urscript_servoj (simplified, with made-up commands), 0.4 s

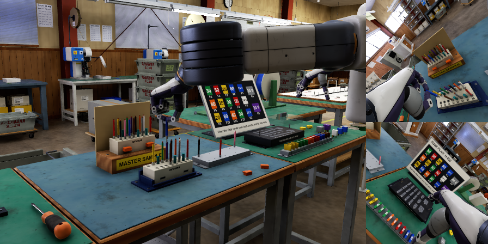R joints 10 139 -50 129 -36 3 155, 356 -471 209, 0 0 -100, 100 0 0, 96, tips 15 -12 123, 21 106 124, 4 106 125, -13 107 122, -28 104 102. L joints 81 60 -86 118 -135 73 -114, 561 251 178, 8 7 -99, -100 -5 -9, 0, tips 18 -37 106, 19 -53 107, 6 -45 63, -10 -42 56, -22 -42 51. Torso joints 700. Base. Camera -24 963 372, 58 -79 -20, -80 -59 2
right: servoj([0.1756, 2.4181, -0.8737, 2.2601, -0.6347, 0.0525, 2.7081])
right: rq_move(0)
right: set_thumb([0.015, -0.012, 0.123])
right: set_index([0.021, 0.106, 0.124])
right: set_middle([0.004, 0.106, 0.125])
right: set_ring([-0.013, 0.107, 0.122])
right: set_little([-0.028, 0.104, 0.102])
left: servoj([1.4161, 1.0450, -1.5016, 2.0655, -2.3612, 1.2758, -1.9825])
left: rq_move(255)
left: set_thumb([0.018, -0.037, 0.106])
left: set_index([0.019, -0.053, 0.107])
left: set_middle([0.006, -0.045, 0.063])
left: set_ring([-0.010, -0.042, 0.056])
left: set_little([-0.022, -0.042, 0.051])
set_torso([0.700])
set_base([0.000, 0.000, 0.0000])

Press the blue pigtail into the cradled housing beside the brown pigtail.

right: servoj([0.1751, 2.4200, -0.8740, 2.2615, -0.6349, 0.0513, 2.7081])
left: servoj([1.3149, 1.0406, -1.5441, 2.0368, -2.4857, 1.1963, -1.9269])
left: set_thumb([0.019, -0.050, 0.098])
left: set_index([0.022, -0.040, 0.099])
left: set_middle([0.006, -0.045, 0.062])
left: set_little([-0.021, -0.042, 0.051])
